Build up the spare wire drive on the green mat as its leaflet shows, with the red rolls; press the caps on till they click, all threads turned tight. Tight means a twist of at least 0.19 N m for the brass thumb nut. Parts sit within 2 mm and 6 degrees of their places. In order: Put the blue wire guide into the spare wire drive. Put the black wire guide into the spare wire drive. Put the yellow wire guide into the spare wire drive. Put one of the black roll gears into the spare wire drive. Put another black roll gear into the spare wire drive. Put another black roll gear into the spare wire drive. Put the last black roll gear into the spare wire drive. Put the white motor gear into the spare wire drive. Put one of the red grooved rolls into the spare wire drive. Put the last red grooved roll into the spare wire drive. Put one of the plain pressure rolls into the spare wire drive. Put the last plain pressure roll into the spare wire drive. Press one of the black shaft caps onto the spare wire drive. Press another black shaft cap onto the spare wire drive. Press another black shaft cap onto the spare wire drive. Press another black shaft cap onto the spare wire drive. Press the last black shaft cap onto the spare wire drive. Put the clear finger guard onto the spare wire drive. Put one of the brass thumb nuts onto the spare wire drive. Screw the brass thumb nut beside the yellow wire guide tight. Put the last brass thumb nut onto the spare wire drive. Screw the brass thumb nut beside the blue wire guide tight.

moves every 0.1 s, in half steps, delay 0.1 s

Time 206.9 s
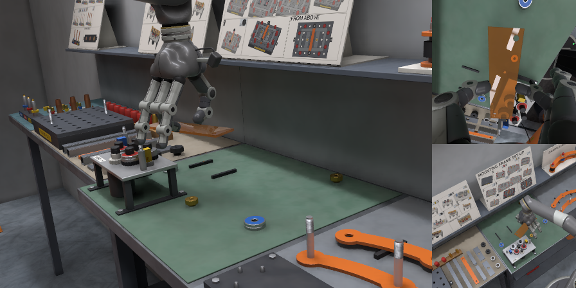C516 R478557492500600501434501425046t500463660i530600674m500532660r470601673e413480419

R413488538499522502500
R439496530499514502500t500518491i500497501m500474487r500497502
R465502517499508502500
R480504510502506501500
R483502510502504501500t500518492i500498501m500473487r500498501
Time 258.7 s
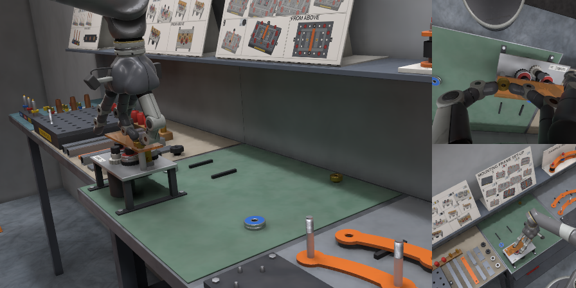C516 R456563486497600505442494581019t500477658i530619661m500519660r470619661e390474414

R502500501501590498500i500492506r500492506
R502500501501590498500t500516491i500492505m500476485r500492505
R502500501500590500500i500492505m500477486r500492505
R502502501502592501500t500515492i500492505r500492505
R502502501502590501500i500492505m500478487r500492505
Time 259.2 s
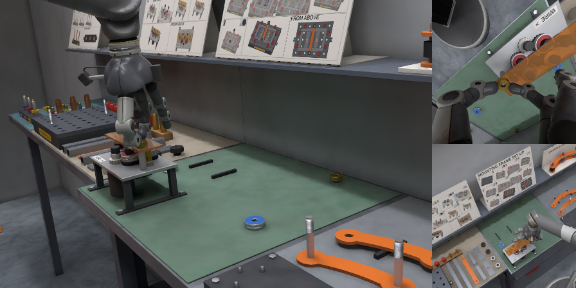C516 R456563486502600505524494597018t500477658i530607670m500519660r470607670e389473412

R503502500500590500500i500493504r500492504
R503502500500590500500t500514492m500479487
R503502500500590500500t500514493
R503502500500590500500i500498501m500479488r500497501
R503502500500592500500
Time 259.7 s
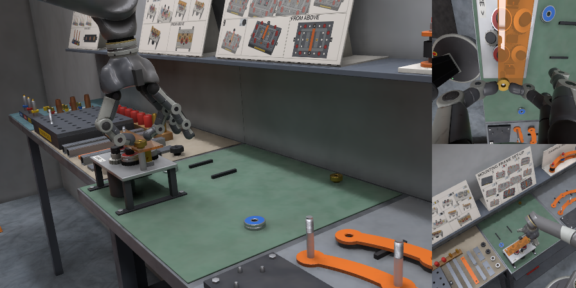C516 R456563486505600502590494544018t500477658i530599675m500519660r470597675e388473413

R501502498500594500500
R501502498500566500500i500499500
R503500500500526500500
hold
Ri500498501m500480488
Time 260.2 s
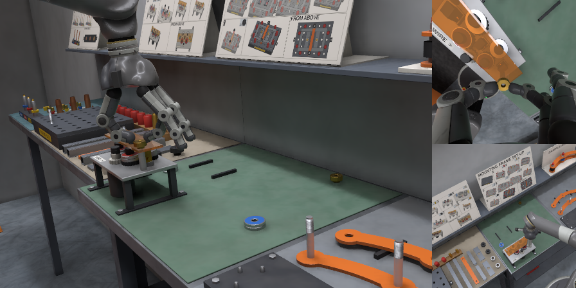C516 R457563486505600499598495480018t500477659i530597676m500519661r470595676e389474414

R501502498498500499500
R501502498498530499500
R501502498500570500500
R501502498500594500500e498502516
R501502498500600500500
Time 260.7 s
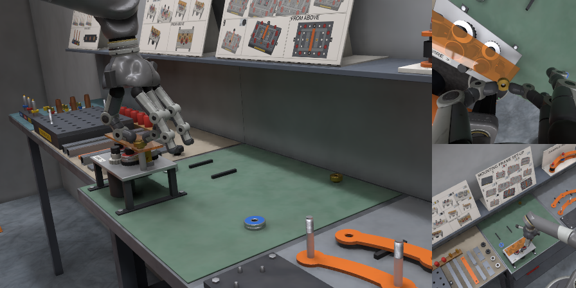C516 R456563486504600497585495448018t500477659i530595677m500519661r470595676e389474415

R501502498498600499500
R501502498498602499500
R501502498500604500500
R501502498500604500500t500513493
R501502498500604500500
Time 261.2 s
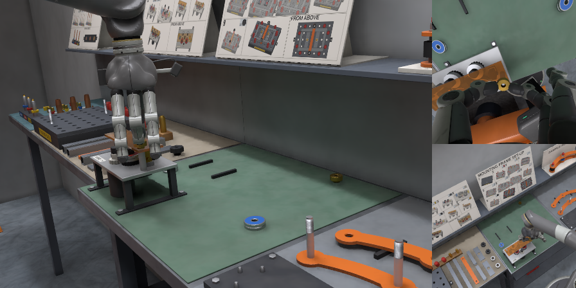C516 R456563486500600495504495400018t500477659i530595677m500519661r470595676e390475419

R498502499500604500500
R498502499500602500500
R500502500499602502500
R500500500499582502500
R500500500500540500500
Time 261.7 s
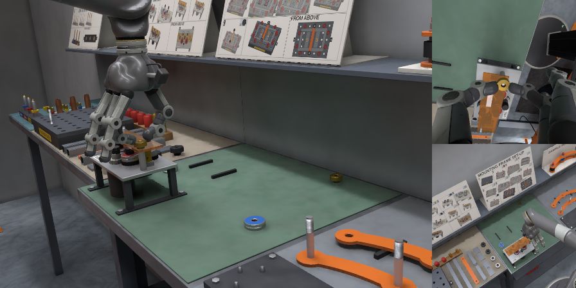C516 R456563486495600497420494441018t500477659i530595677m500519661r470595676e390475420

hold
hold
Rt500510495m500484491
R500500500500494500500t500504498m500493497
R500500500500492500500t500499500m500501500
R500502500500484500500t500498500m500502500
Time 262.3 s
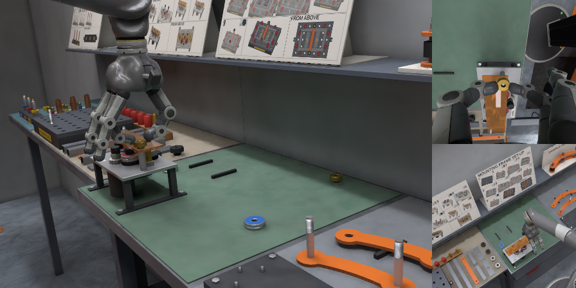C516 R456563486495600498415494448018t500477659i530595677m500519661r470595676e390475420

R501502498500452500500t500496500m500504500
R501500498500418500500
R500500500500402500500
R500500500498400499500t500500499i500515492r500514493
R500500500500402500500i500522487r500520489
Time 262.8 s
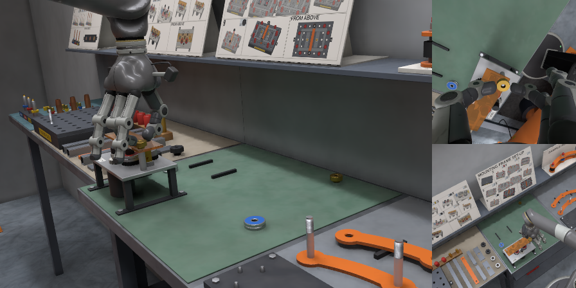C516 R456563485497600495455494411025t500474659i530595677m500522661r470595676e390475420

R500498500500402500500i500522486m500500499r500520488
R500498500500402500500t500501500i500514490r500516489
R500500500500400500500i500510492r500511491
R500502500500400500500r500507494
R502500501500402500500t500501500i500504496
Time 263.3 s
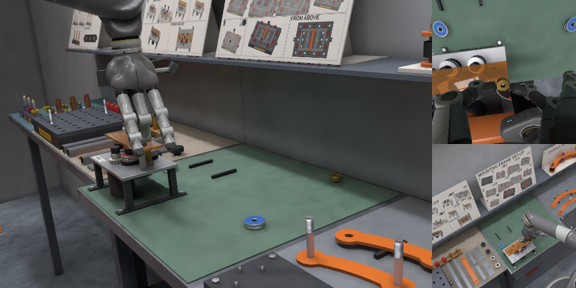C516 R456563486502600495547494412025t500474658i530620661m500522660r470620661e390474418

R500498503500402500500r500502498
R500500500500402500500
R498500499500404500500i500501499r500501499
R500500500500406500500
R500500503500406500500
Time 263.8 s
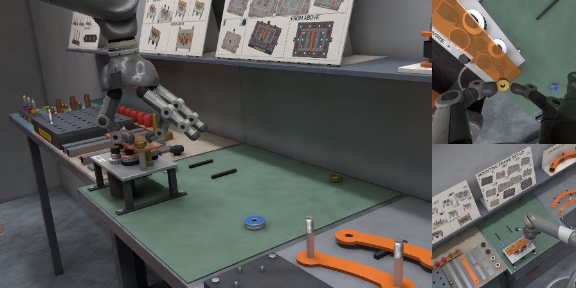C516 R457563486506600499599494487024t500475658i530624657m500522660r470624657e389474414

R499500502500410500500
R500498500500440500500
R501500498500476500500
R500500500
hold
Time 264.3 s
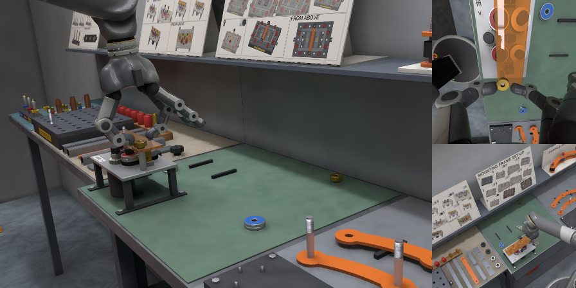C516 R457563486506600502587494549024t500475658i530624657m500522660r470624657e388473413

hold
hold
R500500500500462500500
R500500500500424500500
R500500500500410500500
R499500502500410500500
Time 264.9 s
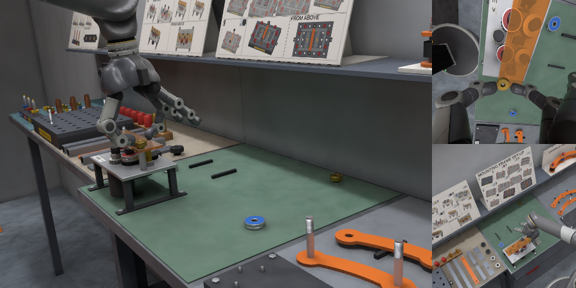C516 R457563486505600504570494571024t500475658i530624657m500522660r470624657e388473412

R499500502500410500500
R500500500500410500500
R498500499500410500500
R498500499500412500500
R500500500500412500500
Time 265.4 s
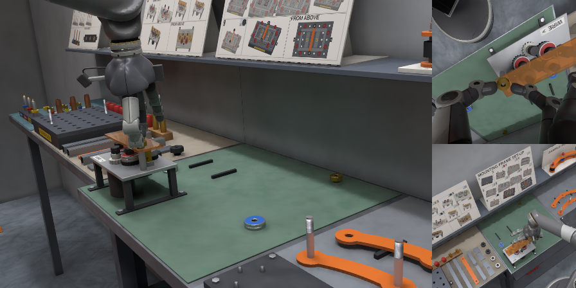C516 R456563486500600506490494599024t500475658i530624657m500522660r470624657e389473412

R499500502499410502500
R499500502500416500500
R500500500500450500500
R500500497500484500500
hold
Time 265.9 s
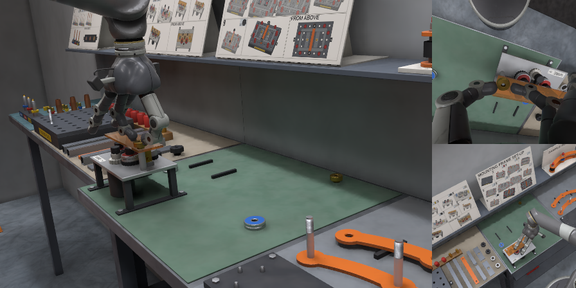C516 R456563486496600505426494567024t500475658i530624657m500522660r470624657e391474415

hold
R499500502498502499500t500504500m500496500
R499500502498506499500t500505500m500495500
R500500500500508500500m500495500
R500500500502514501500t500499500m500495500
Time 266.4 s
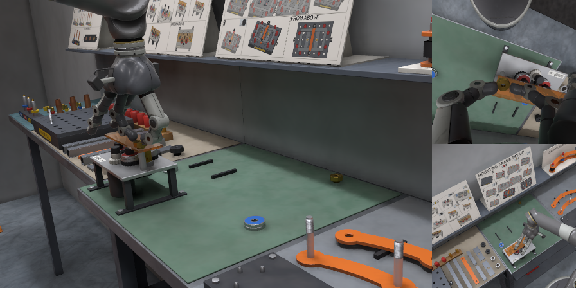C516 R456563486496600504427495568020t500477658i530624657m500520660r470624657e391474414

R499502502500546500500t500505497i500497503m500491495r500497503
R499502502500576500500t500511494i500494505m500482490r500493506
R500502500500588500500t500516491i500493506m500476485r500493506
R502500501500590500500i500492506r500492506
R502500501500588500500t500517491i500492506m500475485r500492506
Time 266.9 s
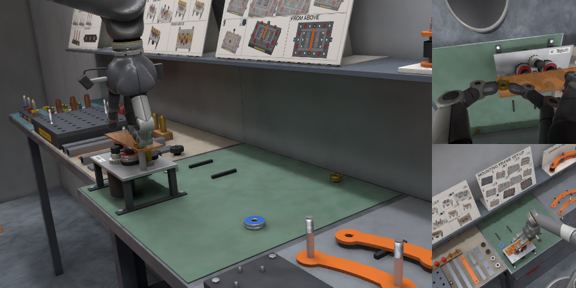C516 R456563486499600506469494595019t500477658i530620661m500519660r470619662e390474413

R502500501500588500500t500516491i500492506m500476485r500492506
R502500501500588500500i500492505m500477486r500492505
R502502501500588500500t500515492i500492505r500492505
R503502500503588500500i500492505m500478487r500492505
R503502500501588498500i500492505r500492505
